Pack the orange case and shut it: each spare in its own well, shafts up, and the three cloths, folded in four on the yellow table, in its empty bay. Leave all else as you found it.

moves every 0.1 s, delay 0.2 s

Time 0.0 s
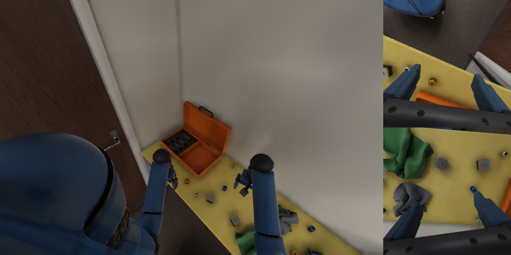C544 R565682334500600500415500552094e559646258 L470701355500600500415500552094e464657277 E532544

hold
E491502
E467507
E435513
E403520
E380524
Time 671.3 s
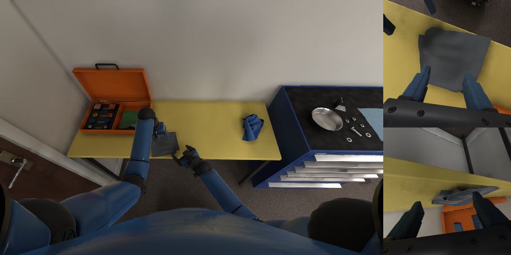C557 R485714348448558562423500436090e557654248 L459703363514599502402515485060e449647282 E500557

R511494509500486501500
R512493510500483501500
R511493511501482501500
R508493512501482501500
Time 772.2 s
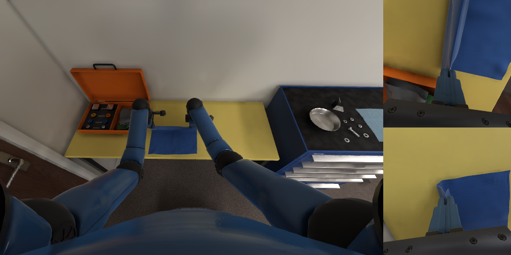C557 R505701383499599515499515401003e536635300 L443701382500599515499515401002e447642293 E500557

R500509481497500500500 L500509480497500500500
R500510481497500500500 L500509482497500500500
R500510483497500500500 L500510483497500500500
R500510484497500500500 L500509485497500500500
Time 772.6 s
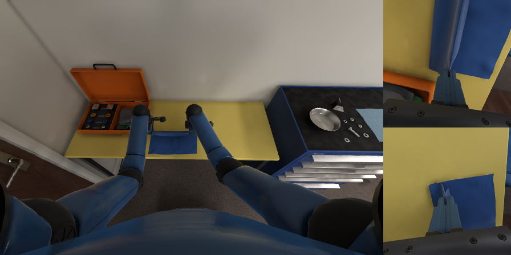C557 R505705374500599510498510401003e537639294 L443705374500599511499511401002e447645287 E500557

R500509486497500500500 L500510486496500500500
R500509487497500500500 L500509487496500500500
R500509488497500500500 L500510487497500500500
R500510488497500500500 L500510487497500500500
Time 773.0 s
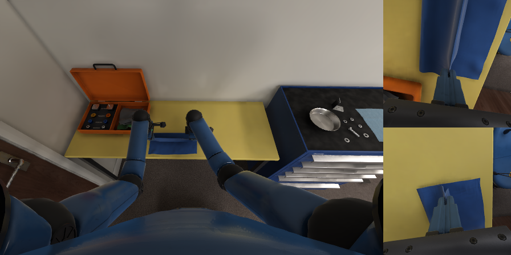C557 R505710366500600505498505400003e538641290 L443710366500600506498506400002e447647283 E500557

R500510489497500500500 L500510489497500500500
R500509493 L500508493
R500508497499500500500 L500507497499500500500
R500507500 L500507500
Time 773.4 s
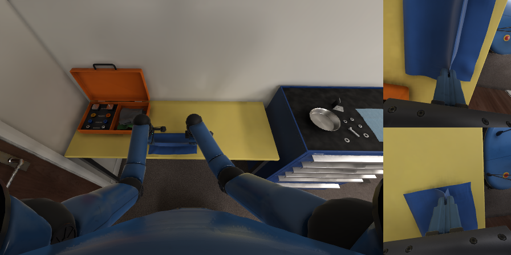C557 R505714361500600501498501400003e538642288 L443714361500600502498502400002e447648280 E500557

R500507502 L500507502
R500507503 L500507503
R500506503 L500506503
L500503502
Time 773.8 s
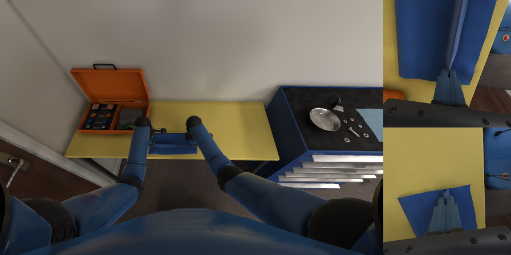C557 R505717360500600500498500400003e538642289 L443717360500600500498500400002e447647281 E500557

hold
hold
hold
R500500500
L500500500
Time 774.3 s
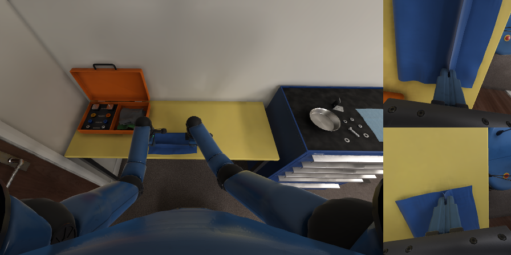C557 R505719361500600500498500400003e537641291 L443719361500600500498500400002e447647282 E500557

R500502500 L500502500
R500504500 L500504500
R500505500 L500505500
R500505500 L500505500
hold
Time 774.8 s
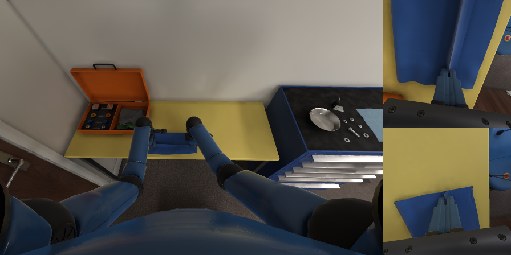C557 R505720361500600500498500400003e537641291 L443720361500600500498500400002e447647282 E500557

hold
hold
R501502495 L500501495
R501502490 L501501490
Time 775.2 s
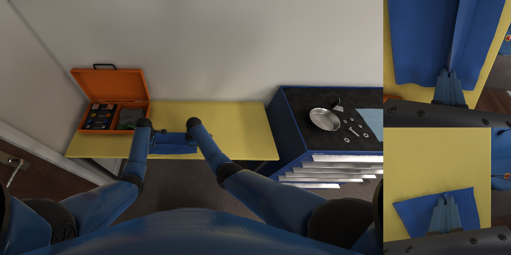C557 R505721362500600500498500400003e537640292 L443721361500600500498500400002e447647283 E500557

R500501486 L501501488
R500501486 L500501487
R500502486 L500501487
R500502487 L500501487
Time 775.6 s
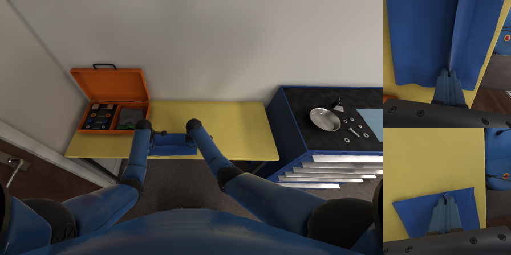C557 R505721358500600500498500400003e538642288 L443721358500600501498501400002e447648279 E500557

R500502487 L500501487
R500502486 L500501488
R501501486 L500501487
R501502486 L500501487
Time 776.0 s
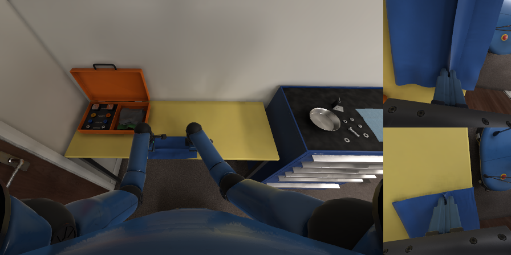C557 R505721353500600501498501400003e539645283 L443721353500600501498501400002e447650274 E500557

R500502488 L500501488
R500502489 L499501490
R500502493 L499501494
hold
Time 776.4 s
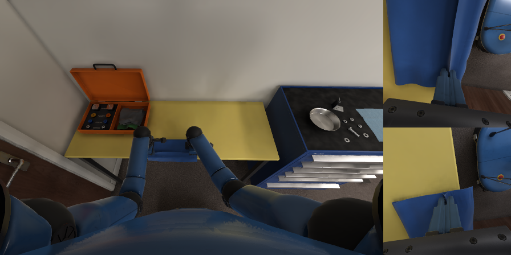C557 R505721348500600500498500400003e541647278 L443721348500600501498501400002e448651268 E500557

hold
hold
hold
hold
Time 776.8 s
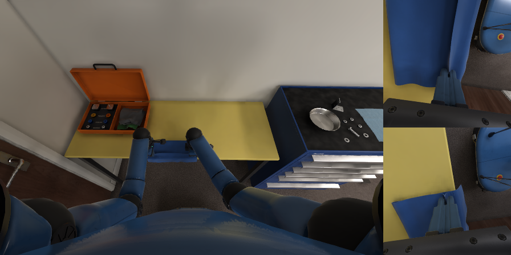C557 R505721346500600500498500400003e542648277 L443721346500600500498500400002e448652267 E500557

R500502497499500500508 L500501498500500500510
R500502495499500500517 L500501496500500500518
R500502493 L500501495
R501502493500500500527 L500501494499500500527
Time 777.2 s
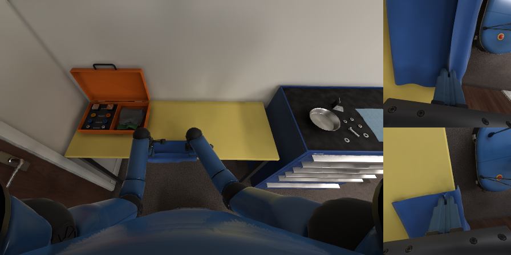C557 R505721346500600500498500400003e542648276 L443721346500600501498501400002e448652267 E500557

R501502493 L500501494
R500501494500500500526 L500501495500500500516
R500501495 L500501495
R500501495500500500509 L499501495500500499509
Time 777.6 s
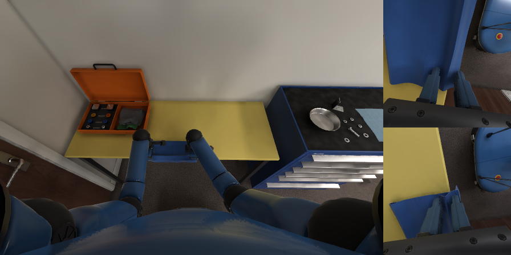C557 R505721343500600500498500400027e543649274 L443722344500600500498500400029e448652265 E500557

R499501494 L499501494
R499501495 L500501495
R500501497 L500501497
hold
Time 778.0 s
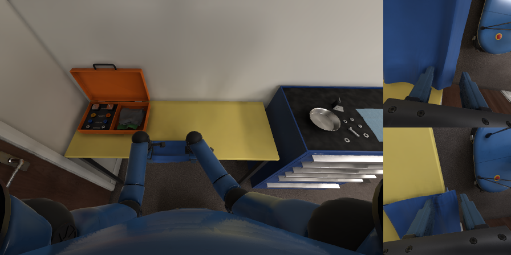C557 R505721341500600501498501400048e543650272 L443722341500600501498501400048e448653262 E500557

L500501499
hold
R500501499
hold
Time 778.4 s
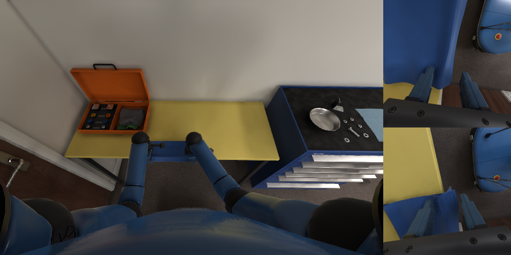C557 R505722341500600501498501400047e543650271 L443722341500600501498501400048e448653261 E500557

hold
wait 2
R501495499 L500495500
R500490500499500500496 L500489500499500500496
R500488503 L500487503
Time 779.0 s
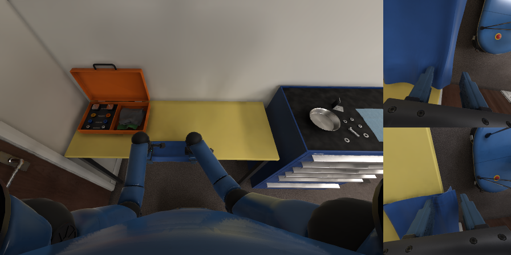C557 R505721340500600501498501400048e543650271 L443722341500600501498501400048e448653261 E500557

R499488506500500500485 L501489506500500500485
R498492510 L502493511
R498496515500500500483 L502496514500500500489
R498498517 L502498516
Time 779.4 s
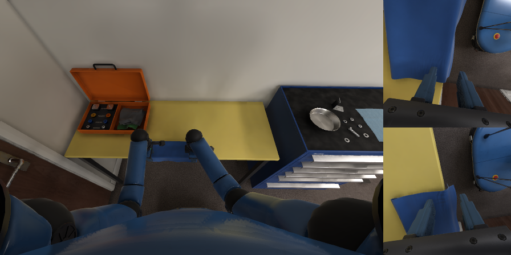C557 R505717341500600500498500400039e543650272 L443717342500600500498500400033e448653262 E500557

R497499517500500500489 L502498517500500500489
R497499517 L502498516
R498498517500500500489 L502499516500500500489
R498499515 L502499515
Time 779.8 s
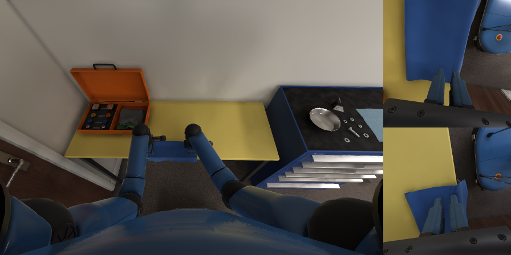C557 R504716348500600500498500400011e541647278 L444716348500600500498500400011e448651269 E500557

R498500513 L502500513
R499503510 L501503510
R500506506 L501506506
R500508503 L500508502
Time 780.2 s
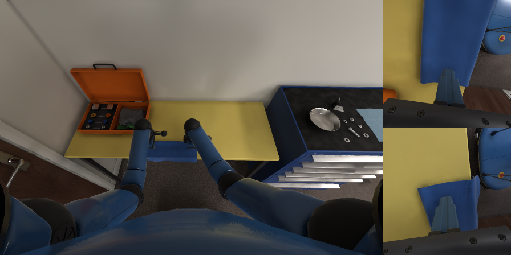C557 R503716355500600500498500400000e538644285 L445716355500600500498500400000e448649276 E500557

R500508501 L500508501
L500505501
R500501500
hold
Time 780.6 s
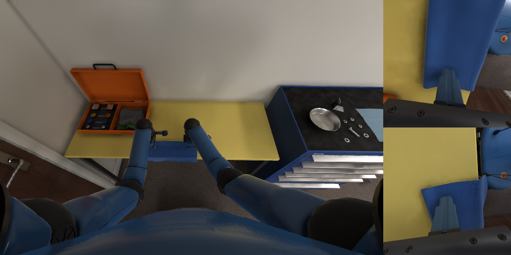C557 R503719357500600500498500400000e537643287 L445719357500600500498500400000e448649278 E500557

hold
R500502500 L500502499
R500505500 L500504499
R500505500 L500506500
R500505500 L500505500
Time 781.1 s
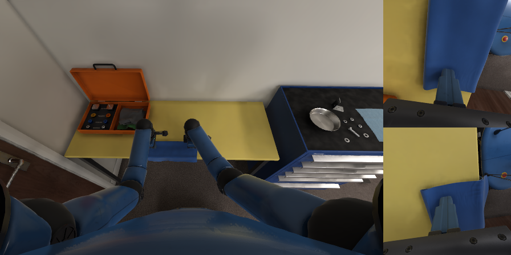C557 R503719357500600500498500400000e537642288 L445719357500600500498500400000e448648278 E500557

L500503500
hold
hold
hold
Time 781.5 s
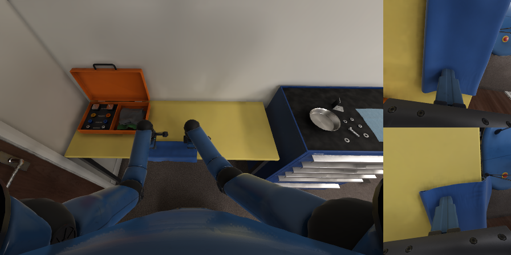C557 R503721357500600500498500400000e537642288 L445722357500600500498500400000e448648278 E500557

hold
hold
R500501504500500501500 L500501505
R500501509 L500501510
R500501513500500501500 L500501513
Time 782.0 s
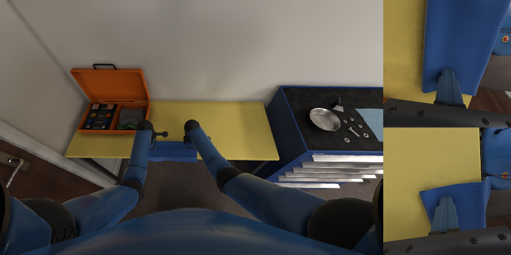C557 R503722358500600500498500400000e537642289 L445722357500600500498500400000e448648279 E500557

R500501514500500502500 L500501513
R499501514 L500501513
R499501514500500501500 L500500513
R500501514500500501500 L500501513
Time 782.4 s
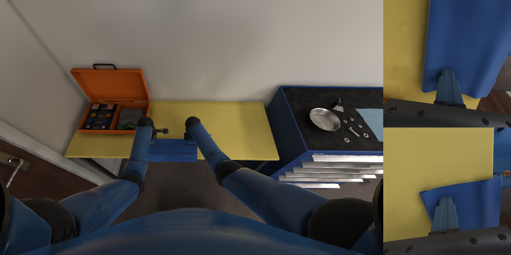C557 R503721362498600500498500400000e536639293 L445722362500600500498500400000e448646284 E500557

R500501514 L500501514
R500502513500500502500 L500501514
R500502513 L500501513
R500502514 L500501513
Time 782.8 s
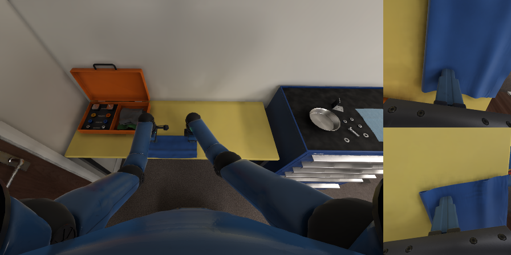C557 R502721369497600500498500400000e534634300 L445722369500600500498500400000e447643291 E500557

R499502513500500501500 L500501514
R499502512 L500501513
R500502510501500501500 L500501510
R501502506 L500500506
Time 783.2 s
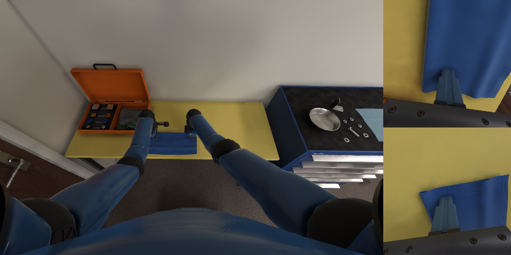C557 R502721375495600499498499400000e532627309 L445722375500600500498500400000e447639298 E500557

hold
hold
hold
hold
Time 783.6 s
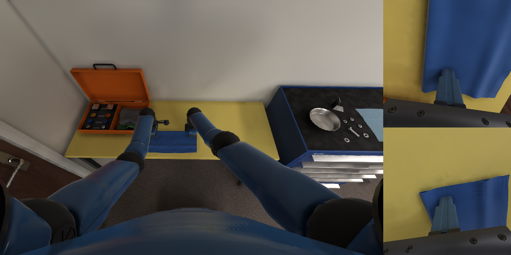C557 R502721377494600500498500400000e531622313 L445721376500600500498500400000e447637301 E500557

hold
L500502501
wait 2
R500496500 L500496501
R500490500499500501510 L500490500500500500510
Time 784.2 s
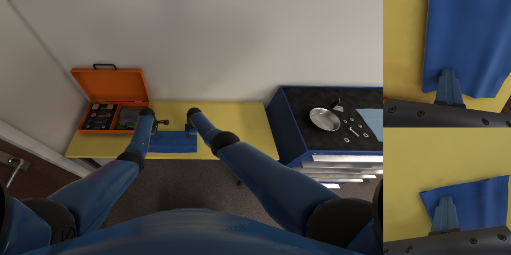C557 R502721377494600501498500400000e531622313 L445722377500600500498500400000e447637301 E500557

R501486497500500502509 L499485498500502500507
R503483494500500503525 L498483495500504500517
R506484491500500505500 L496482492500507500500
R507485490500500507533 L495484490500510500523
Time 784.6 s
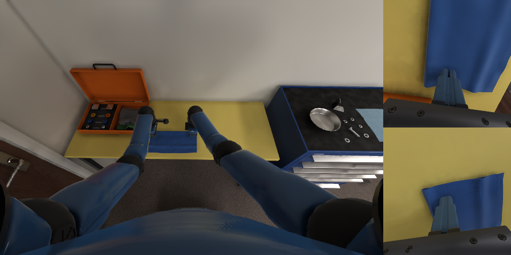C558 R503717375492600500498500400005e534628307 L445717375500600500496500400009e447638298 E500557

R508486488500500508500 L494485490500512500500
R508486488500500508537 L494486490499512500522
R508487488500500508500 L495486490499511500500
R507487489500500508517 L495486490500511500506
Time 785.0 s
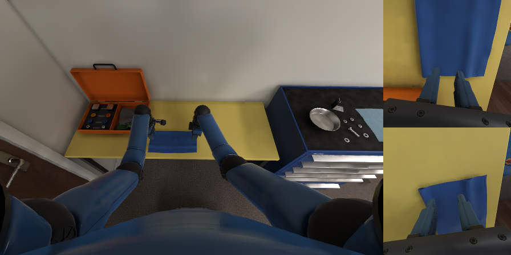C557 R506710372482598500498500400046e540637298 L442710372500600500480500402036e447642293 E500557

R507489491500500506500 L495488492500509500500
R505492493500499504500 L497492494500506500500
R502496496 L498496497500503500500
R500499499500500501500
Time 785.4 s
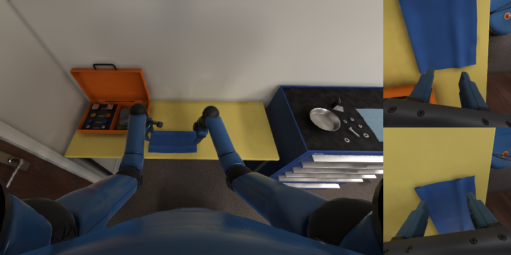C557 R509705367472596501498500400070e545643290 L440704368500600500466500406046e446644288 E500557

hold
hold
hold
hold
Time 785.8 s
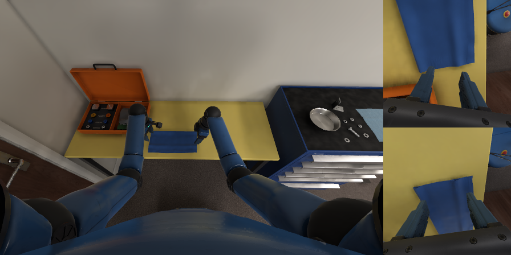C557 R509704366470596501499500400070e546644289 L440704367500600500465500406046e446645287 E500557

L501499499
hold
L500499500
hold
hold
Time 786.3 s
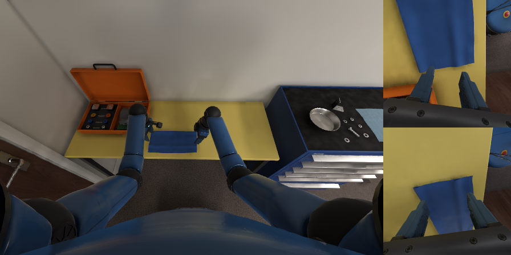C557 R509704366470596501499500400070e546644289 L440703367500600500465500406046e446645287 E500557

hold
R503501501500501505503 L505500500500505500500
R506501502500501510507 L509501500500510500500
R509501502500501513500 L513502500500514500500
R510501502501501514510 L515502501500516500500
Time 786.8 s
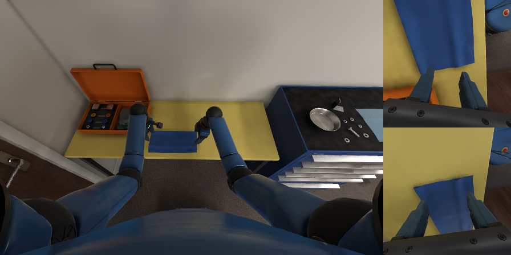C557 R510704367466594501498500400070e547644289 L442703367500600500460500408046e446645288 E500557

R510502502501501514500 L516501501500517500500
R509501502501501514504 L516501501500517500500
R509501502501501514500 L516502501500517500500
R509501502500501514504 L516502501500517500500
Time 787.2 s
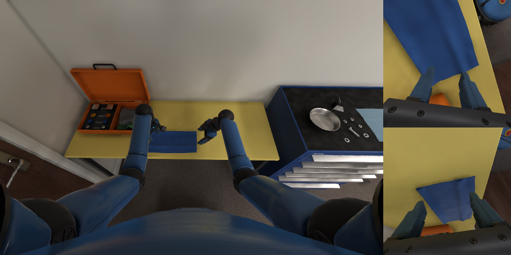C557 R514705368447585502497500400084e552645288 L448704368500600500439500421046e448644288 E500557

R510500502500501515500 L516502501500517500500
R510500502501502514500 L516502501500517500500
R508500502501502512500 L516503501500517500500
R506500502500501509500 L516503501500517500500
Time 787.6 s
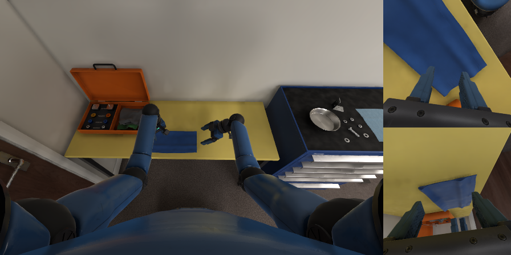C557 R518705369431573503495500400088e557644289 L454705368500600500422500437046e451644288 E500557

R504499501500500505500 L516504501500517500500
R501499500500500502503 L516505501500517500497
L516506501500517500500
L516507501500517499500
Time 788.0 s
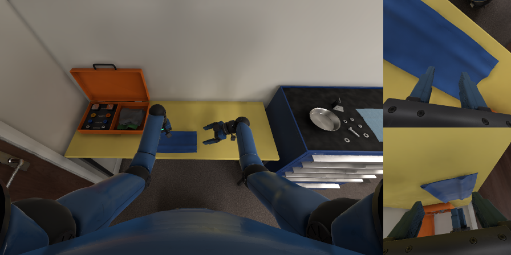C557 R521705369422562505493500400088e560643291 L462707369499600500407499463046e453643290 E500557

L516507501500516499500
L516506501501516500500
L512507501501513500500
L508510500500508500500
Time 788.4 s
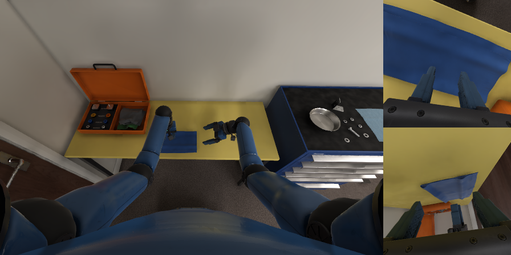C557 R521705370422562505493500400091e560643291 L469710369500600500401500485043e456642291 E500557

L504512500500504500500
L502512500
L501512500
L500511500
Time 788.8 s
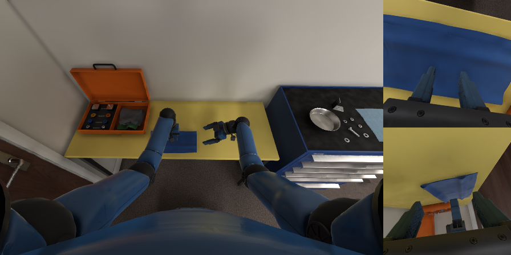C557 R521705370422562505493500400091e560643291 L473715370500600500400500500043e458642292 E500557

L500506500
hold
L500500500
hold
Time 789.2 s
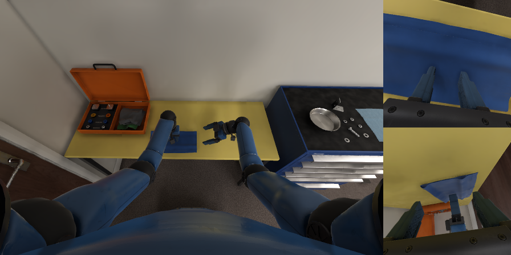C557 R521705369422562505493500400091e560643291 L473719370500600500400500499043e458641293 E500557

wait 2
L500503499
L500506499
L500507500
L500506500
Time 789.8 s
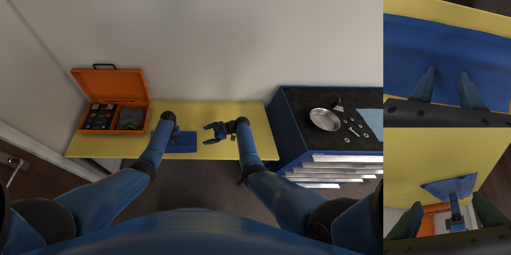C557 R521705370422562505493500400091e560643291 L473720370500600500400500499043e458641293 E500557

L500504500
L500502499500500500497
hold
hold
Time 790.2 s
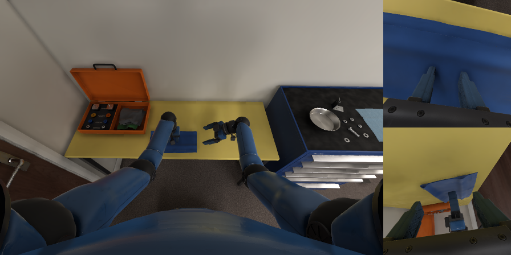C557 R521705370422562505493500400091e560643292 L473722370500600500400500499043e458640295 E500557

L499502499499500500509
hold
R500500500 L500502499500500500500
hold
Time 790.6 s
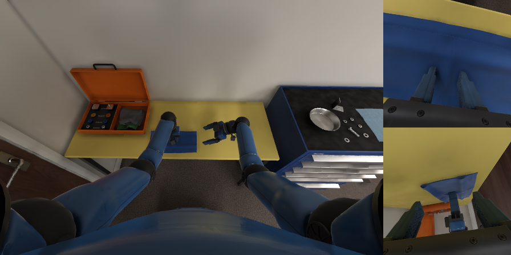C557 R521705370422562505493500400091e560643291 L473722370500600500400500499040e458640295 E500557

hold
hold
L500502499500500500493
hold
hold
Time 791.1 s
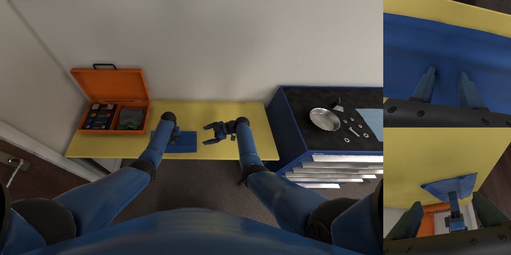C557 R521705370422562505493500400091e560643291 L473722370500600500400500499042e458640295 E500557

hold
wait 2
L499502499499500500496
hold
hold
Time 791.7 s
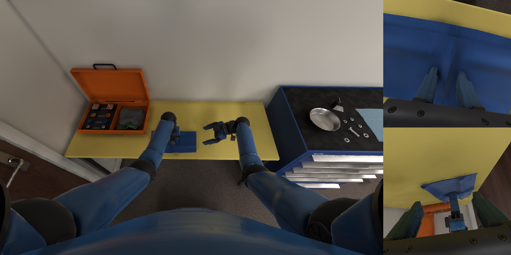C557 R521705370422562505493500400091e560643291 L473722370500600501400500499035e458640295 E500557

hold
L500502499500500500494
hold
hold
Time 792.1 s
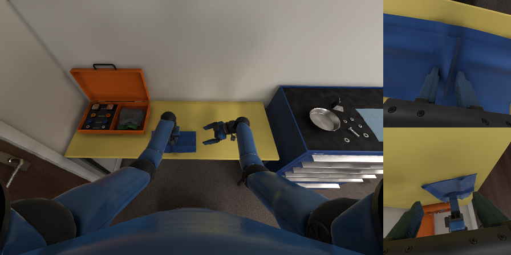C557 R521705370422562505493500400091e560643291 L473722370500600500400500499026e458640295 E500557

hold
L499502499500500500497
hold
hold
L500502499
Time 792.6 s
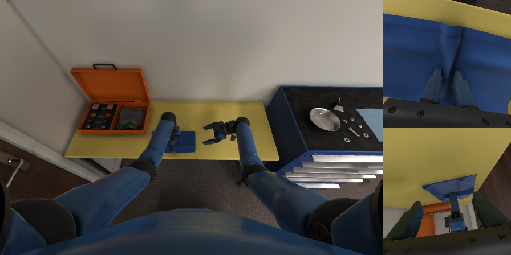C557 R521705370422562505493500400091e560643291 L473722370500600500400500499023e458640295 E500557

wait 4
L500497499
L499492499500500500540
L500493499500500500540
L500497499500500500540
